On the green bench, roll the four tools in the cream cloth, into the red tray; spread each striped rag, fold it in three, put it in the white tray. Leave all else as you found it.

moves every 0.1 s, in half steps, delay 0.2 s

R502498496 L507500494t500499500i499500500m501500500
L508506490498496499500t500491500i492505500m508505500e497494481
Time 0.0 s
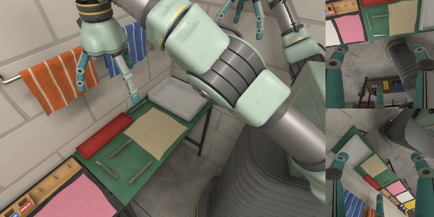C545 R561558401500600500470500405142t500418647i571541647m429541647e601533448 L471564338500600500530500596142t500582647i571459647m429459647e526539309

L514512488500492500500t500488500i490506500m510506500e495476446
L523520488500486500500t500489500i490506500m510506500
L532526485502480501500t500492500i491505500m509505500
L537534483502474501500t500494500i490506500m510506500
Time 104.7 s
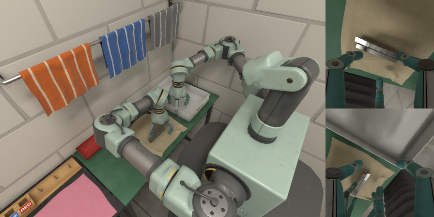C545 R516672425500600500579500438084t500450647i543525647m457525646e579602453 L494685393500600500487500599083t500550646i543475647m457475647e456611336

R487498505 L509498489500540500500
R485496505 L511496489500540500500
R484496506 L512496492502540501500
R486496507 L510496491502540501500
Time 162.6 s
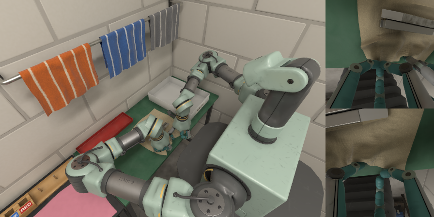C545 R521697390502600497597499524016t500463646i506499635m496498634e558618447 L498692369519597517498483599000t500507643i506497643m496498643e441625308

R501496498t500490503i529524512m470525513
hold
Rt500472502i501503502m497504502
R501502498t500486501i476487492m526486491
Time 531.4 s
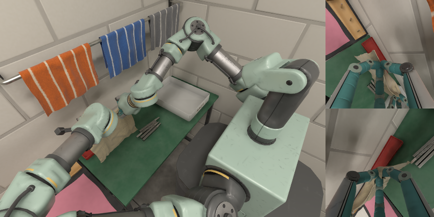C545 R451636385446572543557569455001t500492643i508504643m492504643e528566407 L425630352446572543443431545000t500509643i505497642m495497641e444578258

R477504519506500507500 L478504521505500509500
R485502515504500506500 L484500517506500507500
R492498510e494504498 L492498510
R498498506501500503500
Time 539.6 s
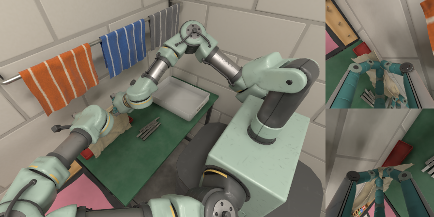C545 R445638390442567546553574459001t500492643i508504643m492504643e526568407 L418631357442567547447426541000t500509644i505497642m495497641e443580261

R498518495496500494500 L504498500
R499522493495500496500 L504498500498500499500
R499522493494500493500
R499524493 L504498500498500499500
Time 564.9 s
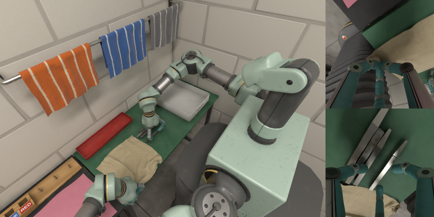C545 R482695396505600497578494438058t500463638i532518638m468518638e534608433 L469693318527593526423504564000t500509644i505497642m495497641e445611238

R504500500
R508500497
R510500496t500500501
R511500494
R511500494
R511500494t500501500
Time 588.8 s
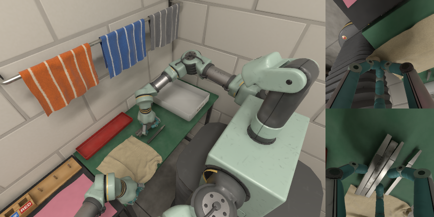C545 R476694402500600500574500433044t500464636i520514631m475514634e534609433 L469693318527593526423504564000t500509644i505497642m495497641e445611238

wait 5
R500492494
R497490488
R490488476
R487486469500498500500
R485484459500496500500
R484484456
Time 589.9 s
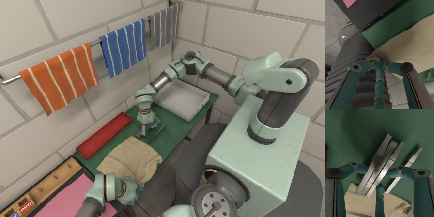C545 R474693400500600500574500433044t500464636i520514631m475514634e532608431 L469693318527593526423504564000t500509644i505497642m495497641e445611238

R484486454499496502500
R486490455
R487492453499496502500
R490494452
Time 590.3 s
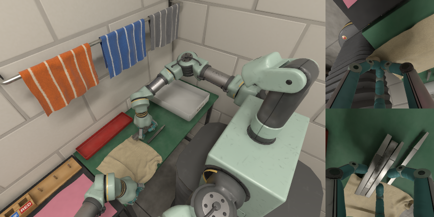C545 R471692391500600500576500435044t500464636i520514631m475514634e527608426 L469693318527593526423504563000t500509644i505497642m495497641e445611238

R491494450500496500500
R492494451
R493494449
R495494450500498500500
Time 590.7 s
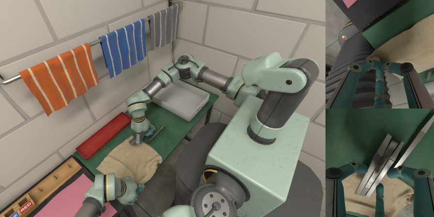C545 R469692384500600500577500436044t500464636i520514631m475514634e523608421 L469693318527593526423504564000t500509644i505497642m495497641e445611238

R496494448
R498494449501496503500
R498494449
R498494449499496502500
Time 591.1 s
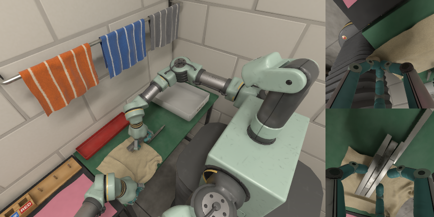C545 R467692375501600500578499437044t500464636i520514631m475514634e519609416 L469693318527593526423504564000t500509644i505497642m495497641e445611238

R498494449
R498494449500498500500
R496494448
R495494450500498500500
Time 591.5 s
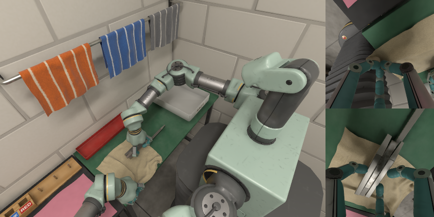C545 R466692366500600499579500438044t500464636i520514631m475514634e515609411 L469693318527593526423504564000t500509644i505497642m495497641e445611238

R495496450
R494500452
R496502453
R496502457
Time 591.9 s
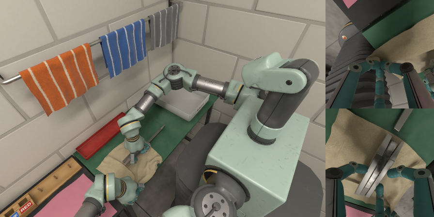C545 R465692357501600499579499439044t500464636i520514631m475514634e512610404 L469693318527593526423504564000t500509644i505497642m495497641e445611238

R499500467
R499500476
R502498486
hold
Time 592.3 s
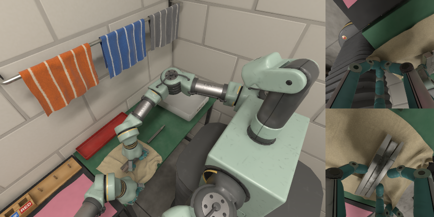C545 R464693350501600499579499439044t500464636i520514631m475514634e510612399 L469693318527593526423504564000t500509644i505497642m495497641e445611238

hold
hold
hold
Rt500510496
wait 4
Rm500495498
hold
hold
hold
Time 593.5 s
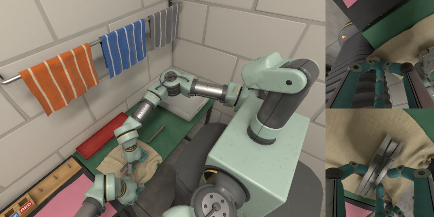C545 R464693349501600499579499439044t500464636i520514631m475514634e509612399 L469693318527593526423504564000t500509644i505497642m495497641e445611238

hold
hold
hold
hold
hold
hold
hold
hold
hold
hold
hold
hold
hold
hold
Rm499495499
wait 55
R503498499
R504500500
R504504500501500503500
R504504500
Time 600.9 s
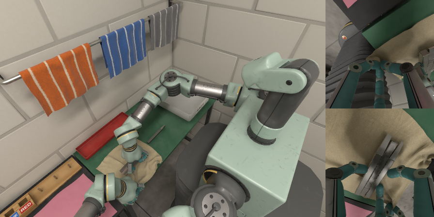C545 R464694349501600499579499439044t500464636i520514631m475514634e509612399 L469693318527593526423504564000t500509644i505497642m495497641e445611238

R504504500
R503504497502498501500
hold
R503498499
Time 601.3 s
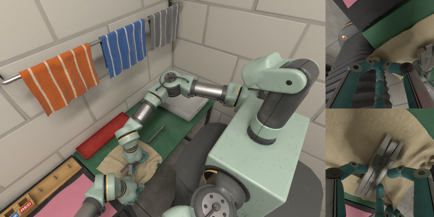C545 R464696349500600500580500440044t500464636i520514631m475514634e509613398 L469693318527593526423504564000t500509644i505497642m495497641e445611238

hold
R504494502
hold
hold
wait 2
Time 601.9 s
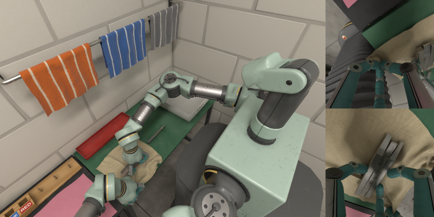C545 R464696349500600500580500440044t500464636i520514631m475514634e509613398 L469693318527593526423504564000t500509644i505497642m495497641e445611238

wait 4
R503496499
R503498499
R504500500
R504500502
R504500502
R504500502
R504500500
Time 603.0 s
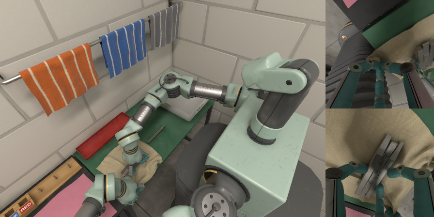C545 R464697349500600500580500440044t500464636i520514631m475514634e509614398 L469693318527593526423504564000t500509644i505497642m495497641e445611238

R504500500499502502500
R503500499
R503500499
R503500499500500500500
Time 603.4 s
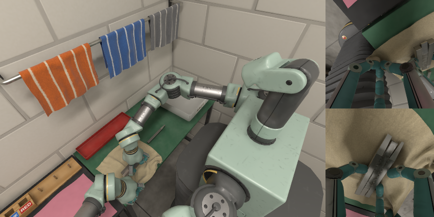C545 R464698349500600500580500440044t500464636i520514631m475514634e509615398 L469693318527593526423504564000t500509644i505497642m495497641e445611238

R504502500m500495499
Ri498493498
R504504502
Ri499493498
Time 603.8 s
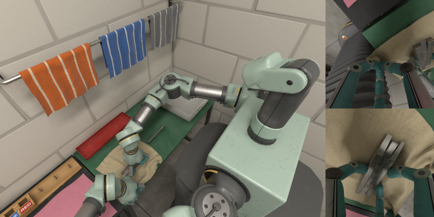C545 R464698349500600500579500439044t500464636i520514631m475514633e509615398 L469693318527593526423504564000t500509644i505497642m495497641e445611238

hold
R502496501
hold
hold
hold
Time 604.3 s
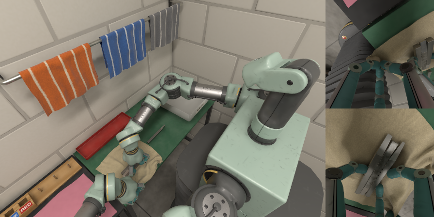C545 R464699349500600500580500439044t500464636i520514631m475514633e509615398 L469693318527593526423504564000t500509644i505497642m495497641e445611238

R504496500
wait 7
Rt500507497i499496499m500497499
R504494500t500502500i500499500m500499500
R504492500t500499501i501501500m499501500
R504490500i501500500m499500500
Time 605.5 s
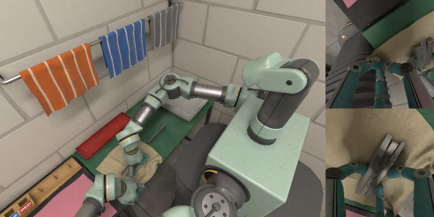C545 R464698349500600500580500439045t500463636i520514631m475514633e509615398 L469693318527593526423504564000t500509644i505497642m495497641e445611238

R502490501t500498502i502501500m498501500
R503490499t500501500i501500500m499500500
R503490499t500497504i507504505m493504506
Rt500495506i511505509m493505507
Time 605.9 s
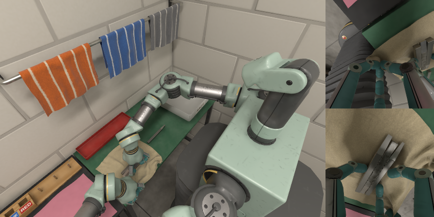C545 R464697349500600500579500439048t500461638i521515631m473515633e509614398 L469693318527593526423504564000t500509644i505497642m495497641e445611238

Rt500496506i511505509
R504496502t500501501m497502503
Rt500504498
hold
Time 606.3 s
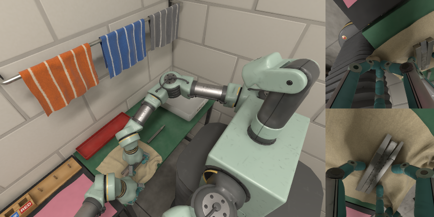C545 R464697349500600500580500439064t500457644i532520640m466520640e509614398 L469693318527593526423504564000t500509644i505497642m495497641e445611238

Ri501500500
hold
R503496499
R502492501
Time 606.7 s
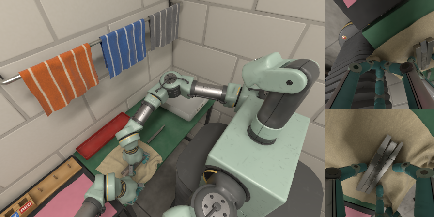C545 R464696349500600500579500439063t500461641i533520641m466520641e509614398 L469693318527593526423504564000t500509644i505497642m495497641e445611238

R504486502
R503478503
R505472504
R504468506
R504468506
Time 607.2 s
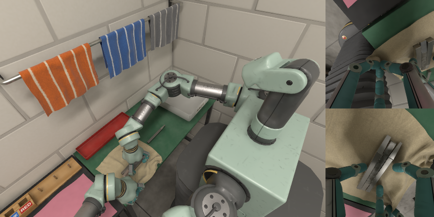C545 R464694349500600500579500439063t500461641i534520641m466520641e509612399 L469693318527593526423504564000t500509644i505497642m495497641e445611238

R502472505501500498500
R503478503
R504486502
hold
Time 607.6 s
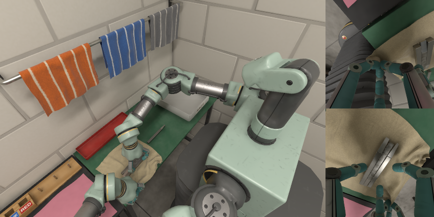C545 R464689350500600500580500439063t500461641i534520641m466520641e510609400 L469693318527593526423504564000t500509644i505497642m495497641e445611238

hold
R502496501
hold
Rt500502498i496497495m504498495
R506496507t500509493i490494492m511494492
R511496515t500512492i490494493m511494493
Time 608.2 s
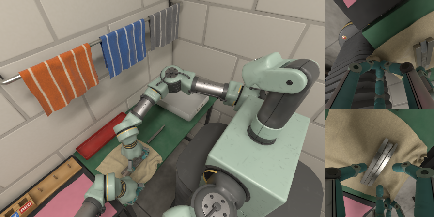C545 R464689350500600500580500439061t500461641i533519640m467519640e510608399 L469693318527593526423504564000t500509644i505497642m495497641e445611238

R517496527i497498496m505497496
R520496535i498499498
R523496542499502502500t500502499i498499499m502499499
R525496548t500496504i496497498m504497498
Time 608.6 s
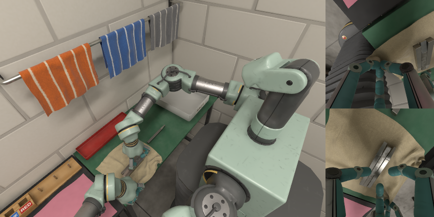C545 R466688354500600500580500439040t500473633i525515633m476514633e511607403 L469693318527593526423504564000t500509644i505497642m495497641e445611238

R528496551t500492504i498499500m502499499
R530496552t500502499i500500501
R531498550t500504497i500500501m499500501
R531498550
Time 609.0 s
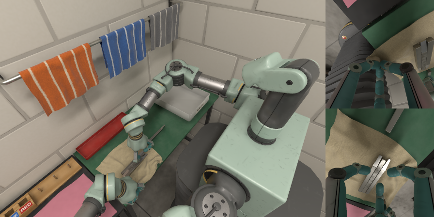C545 R470688362499600500579500439039t500468636i522513632m478513632e516606411 L469693318527593526423504564000t500509644i505497642m495497641e445611238

R531498550
R530498552
R532500553
R533502555500502500500
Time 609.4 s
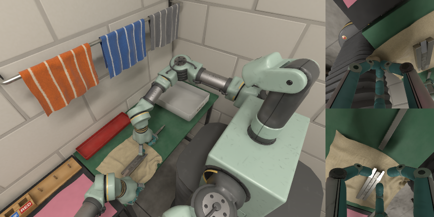C545 R475688371500600500579500439036t500474633i522513633m477513633e521605419 L469693318527593526423504564000t500509644i505497642m495497641e445611238

R533502555
R532502553
R531504550
R530504547
